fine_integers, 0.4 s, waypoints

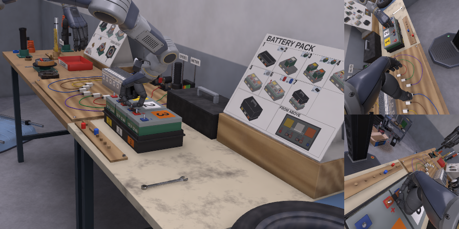R 482 -180 107, 0 0 -100, -41 91 0, 0, tips 17 36 106, 19 56 107, 6 44 64, -10 42 57, -22 41 52. L 420 270 251, -7 25 -97, -25 93 26, 85, tips 15 3 124, 21 -97 125, 4 -97 125, -12 -98 122, -27 -94 107. Base. Camera -91 -1344 534, 50 80 -32, 86 -51 6
48180,-17960,10697,6651,-30676,56,0,1703,3564,10567,1862,5615,10726,646,4446,6447,-1006,4246,5736,-2154,4106,5230,41989,27003,25108,3991,-30559,-4025,8474,1513,300,12431,2111,-9650,12526,377,-9697,12533,-1246,-9756,12166,-2743,-9445,10719,0,0,0

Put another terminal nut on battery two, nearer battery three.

48259,-18419,10633,-5861,-30845,8,8,1752,3796,10457,1862,5340,10609,646,4453,6446,-1016,4271,5723,-2074,4026,5306,41980,26964,25129,3992,-30566,-4025,8524,1516,338,12362,2116,-9667,12523,375,-9703,12497,-1242,-9772,12164,-2816,-9742,10576,-4,-12,0
